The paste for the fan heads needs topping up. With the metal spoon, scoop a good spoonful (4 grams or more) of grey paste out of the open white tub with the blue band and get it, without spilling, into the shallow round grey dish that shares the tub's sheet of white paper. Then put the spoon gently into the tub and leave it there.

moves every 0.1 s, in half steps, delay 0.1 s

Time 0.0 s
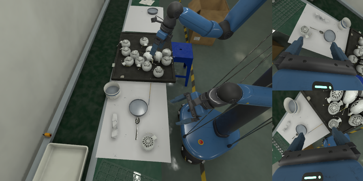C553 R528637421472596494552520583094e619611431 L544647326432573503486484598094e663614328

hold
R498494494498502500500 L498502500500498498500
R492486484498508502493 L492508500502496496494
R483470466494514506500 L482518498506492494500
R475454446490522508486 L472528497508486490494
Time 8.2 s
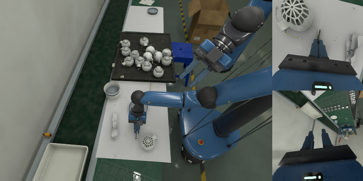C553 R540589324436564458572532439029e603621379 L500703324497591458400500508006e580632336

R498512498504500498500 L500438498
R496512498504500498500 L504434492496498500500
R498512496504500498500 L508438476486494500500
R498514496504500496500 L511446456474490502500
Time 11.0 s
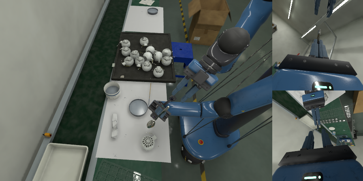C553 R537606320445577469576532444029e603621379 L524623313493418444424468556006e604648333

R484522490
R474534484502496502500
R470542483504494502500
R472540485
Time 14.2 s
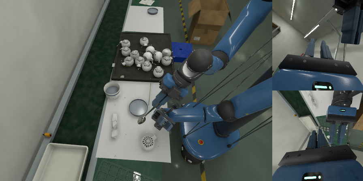C553 R515626326443579476582553478008e598623386 L530626298495419442419469551024e610651328

R439538569544458515500 L537480421502490496500
R441538571544458515500 L533482437502492498500
R445538571542460513500 L523488460502496500500
R445538575544460511500 L514494478
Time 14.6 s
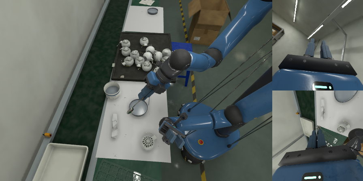C553 R502635341441579484576561523008e594625393 L536622284496420441416470546024e617653325

R447540577544458509500 L506496490500498498500
R451540579544458507500
R455540579544458505500
R459540581544458505500 L502500500
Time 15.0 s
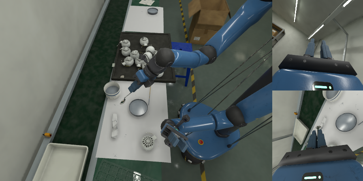C553 R490645360441580493555547569008e591626400 L537622283496420441416471545024e617653325

R461538583544458503500
R466540585544458501500
R468540587544458501500 L500498500
R471538583542460499500
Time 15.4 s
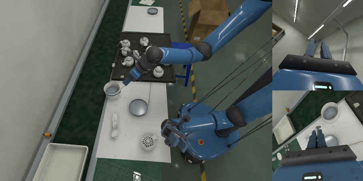C553 R482654379441581501529520594008e588627408 L537622282496420441416471545024e618653325

R477534572538464497500
R485526554528472499500
R491516536518482500500
R496508520510490500500
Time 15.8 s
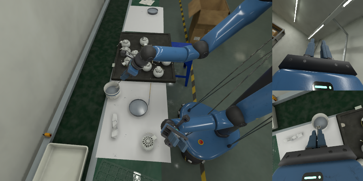C553 R479659390441581505511501599008e587628412 L537622283496420441416471545024e618653325

R498502508504496500500
R500500502
hold
hold
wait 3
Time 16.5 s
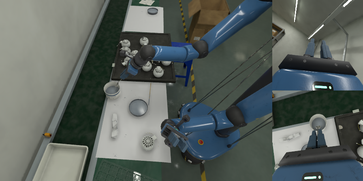C553 R479660390441581505510500600008e587628413 L537622282496420441416471545024e618653325

R496510500502498498500
R494524500502496498500
R490538502502496498500
R486548502502496498500
R488544502502496498500
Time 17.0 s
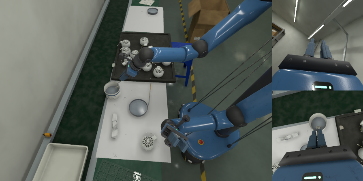C553 R476668391443582505507498600008e585626413 L537622282496420441416471545024e618653325

R492536500500496498500
R494528500
R496526500
R498524502
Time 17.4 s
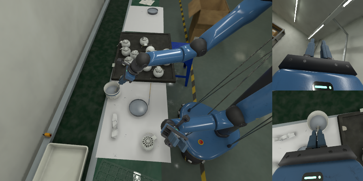C553 R475674391444583504505498600008e584625413 L537622282496420441416471545024e618653325

R496524502500500504500
R492522500502500510500
R490520500502500518500
R488518502502500526500
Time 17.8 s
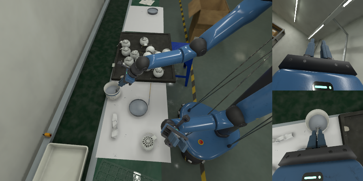C553 R473680391440580505505498600008e585626413 L537622282496420441416471545024e618653325

R486520502503500530500
R488518502503500532500
R490516500503500532500
R500512500505500534500
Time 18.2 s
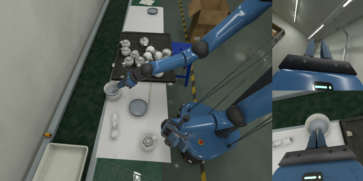C553 R470684392422562507506497600008e590631413 L537622282496420441416471545024e618653325

R508504500505500536500
R514502500503500536500
R516498498503500536500
R516498498505500532500
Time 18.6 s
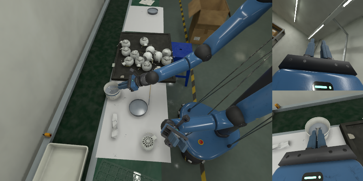C553 R472685391410542508507496600008e597637414 L537622282496420441416471545024e618653325

R514498500503500530500
R510498502503502530500
R510498500503502528500
R508490498503500530500
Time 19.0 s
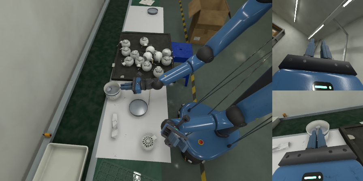C553 R475685391402518510509495599008e598637413 L537622282496420441416471545024e618653325

R510480496503498528500
R514470496502498524500
R516472498502500518500
R514476500500500514500
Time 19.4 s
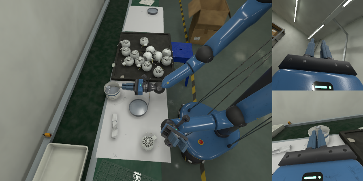C553 R478681390400501509509495599008e598637412 L537622282496420441416471545024e618653324

R510486500
hold
hold
hold
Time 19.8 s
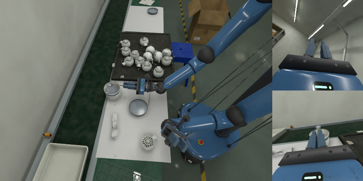C553 R479679390400497509509495599008e600639412 L537622282496420441416471545024e618653325

hold
hold
hold
hold
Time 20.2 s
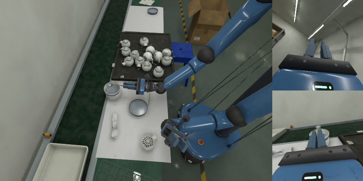C553 R479679390400498509509495599008e600639412 L537622282496420441416471545024e618653325

hold
hold
hold
R510498494
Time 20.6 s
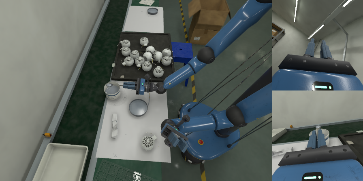C553 R479679390400498509509495599008e600639412 L537622282496420441416471545024e618653325

R524498486
R544500475
R557500465
R567498459
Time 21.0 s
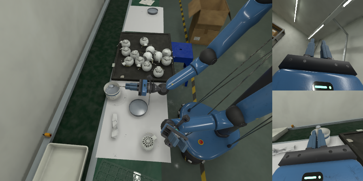C553 R486679386400498509509495599008e609644413 L537622282496420441416471545024e618653324

R569498459500500500500
R569500459
R569500457
R571500457500500500500
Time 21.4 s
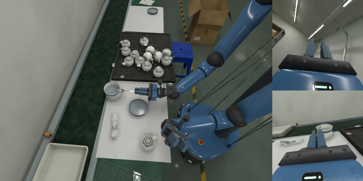C553 R501679377400498509509495600008e621649414 L537622282496420441416471545024e618653324

R569500457
R569500457
R567500457500500498500
R559500461496502494500
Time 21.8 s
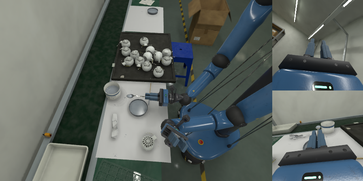C553 R517680367400499509509495599008e630652414 L537622282496420441416471545024e618653324

R547500469488502488500
R526502482476506478500
R508504492465510469500
R498504498457512467500
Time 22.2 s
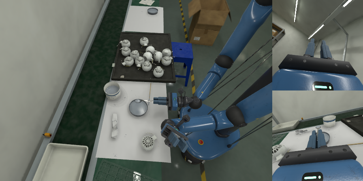C553 R525680362402513512513507599008e633653414 L537622282496420441416471545024e618653325

R492504502451516471500
R492502504446524479500
R494500502444528487500
R496498502444530491500
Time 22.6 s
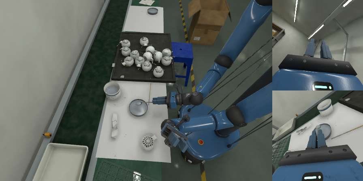C553 R524681362409539516533544583008e630652412 L537622282496420441416471545024e618653325

R496498502444532491500
R494496502446534491500
R494496502448534491500
R496496502448536493500
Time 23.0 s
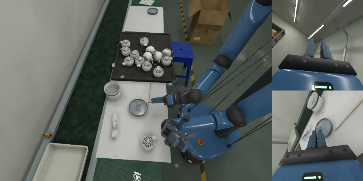C553 R523680362417552519554569548008e626650410 L537622282496420441416471545024e618653325

R496496502448538493500
R496494502452538493500
R496492500456536493500
R498496500466526495500
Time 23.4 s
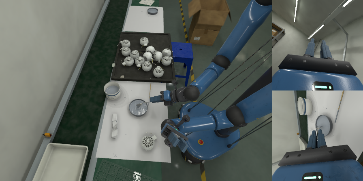C553 R522679363425564520565576503008e622648407 L537622282496420441416471545024e618653325

R498498500478516498500
R500498502490508500500
hold
hold
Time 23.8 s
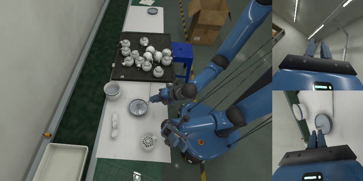C553 R521679363427566519566575490008e622648407 L537622282496420441416471545024e618653325

hold
hold
hold
hold
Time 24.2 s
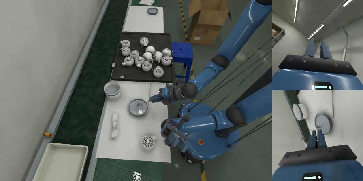C553 R521679363427566519566575490008e622648407 L537622282496420441416471545024e618653325

hold
hold
hold
R500494500506494498500
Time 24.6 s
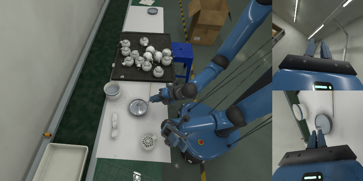C553 R521679363427566519566575490008e622648407 L537622282496420441416471545024e618653325

R500486500516486498500
R498474500528476497500
R498466500538466497500
R498462500542460495500
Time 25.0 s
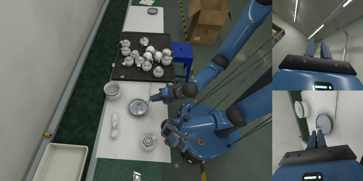C553 R521675363426565519567573511008e622648407 L537622282496420441416471545024e618653325

R496460500546458495500
R494460500546458497500
R490462502546460497500
R474470514542462495500
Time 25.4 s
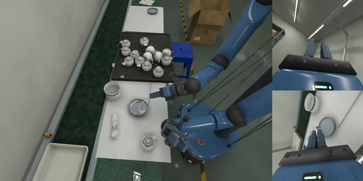C553 R520666363422561516557557560008e622648408 L537622282496420441416471545024e618653325

R456478527536466495500
R441488539532468493500
R429494545530470493500
R423494549528472495500
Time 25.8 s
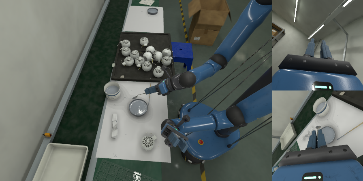C553 R509663369422561513543538582008e616646409 L537622282496420441416471545024e618653324

R423496549528472495500
R425496549528472493500
R425496549528472493500
R425496549528472493500
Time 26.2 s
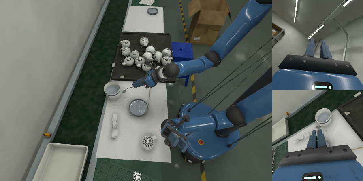C553 R492662380422562509525518595008e606642412 L537622282496420441416471545024e618653325

R429500547526474494500
R439512539520478496500
R454526527514484496500
R472540515508492496500
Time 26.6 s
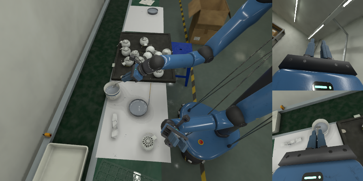C553 R476665390424565506507499600008e596636414 L537622283496420441416471545024e618653325

R484552504504498496500
R492552500
R494544500
R496538500
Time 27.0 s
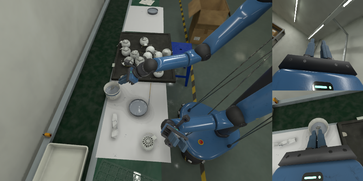C553 R474675391425566507506497600008e593634414 L537622282496420441416471545024e618653325

R496532502
R498528502500500502500
R500522500
R500518498500500502500
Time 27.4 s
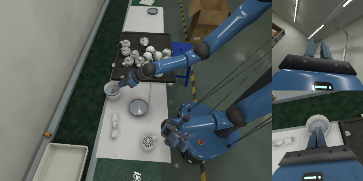C553 R473682391424565507506497600008e592633414 L537622282496420441416471545024e618653325

R500512500
R502508500500500502500
R500504500
R500502500
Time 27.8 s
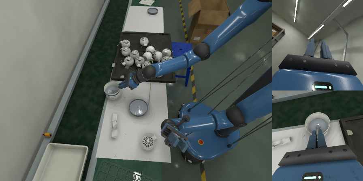C553 R473684391424564507506497600008e592633414 L537622282496420441416471545024e618653325

hold
hold
hold
hold
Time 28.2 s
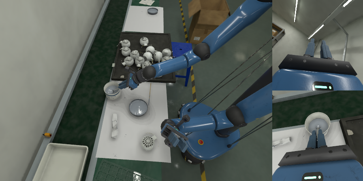C553 R473685391424564507506497600008e592633414 L537622282496420441416471545024e618653325

R500500500500500500516
hold
hold
hold
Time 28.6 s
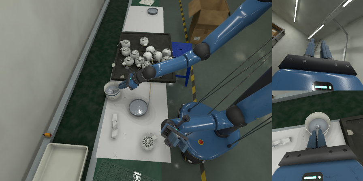C553 R473685391424564507506497600025e592633414 L537622282496420441416471545024e618653325

R502498500
R506494500
R512488500
R520478498
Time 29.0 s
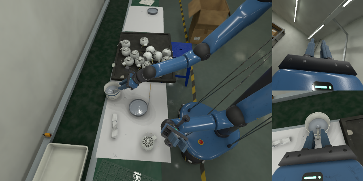C553 R474684391424564507506497600024e593634414 L537622282496420441416471545024e618653325

R530468497
R538458497
R542452495
R542446495
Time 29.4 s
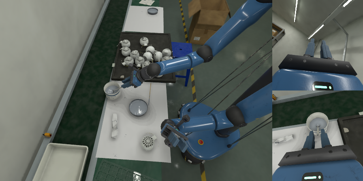C553 R481676391424564507506497600024e601640415 L537622282496420441416471545024e618653324

R540444497
R530456497
R520472498
R510486498
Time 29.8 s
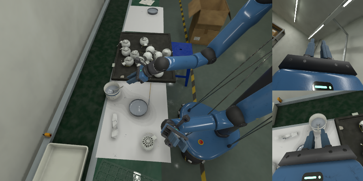C553 R489665390424564507506497600024e606643416 L537622282496420441416471545024e618653324

hold
R500498500
hold
hold
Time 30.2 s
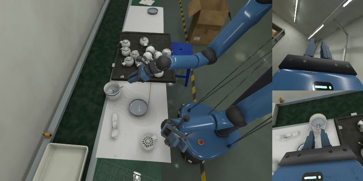C553 R489665390424564507506497600024e606643416 L537622282496420441416471545024e618653325

hold
hold
hold
hold
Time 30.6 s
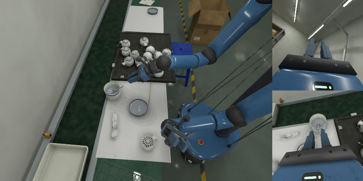C553 R489665390424564507506497600024e606643416 L537622282496420441416471545024e618653325

hold
hold
hold
hold
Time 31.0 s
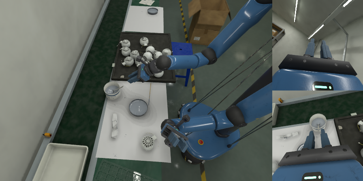C553 R489665390424564507506497600024e606643416 L537622282496420441416471545024e618653325

hold
hold
hold
hold
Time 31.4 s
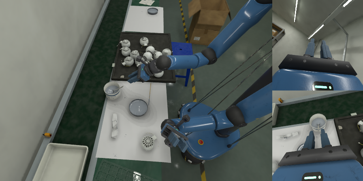C553 R489665390424564507506497600024e606643416 L537622282496420441416471545024e618653325

hold
hold
hold
hold
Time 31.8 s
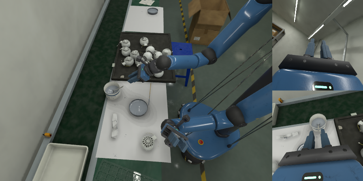C553 R489665390424564507506497600024e606643416 L537622282496420441416471545024e618653325

done
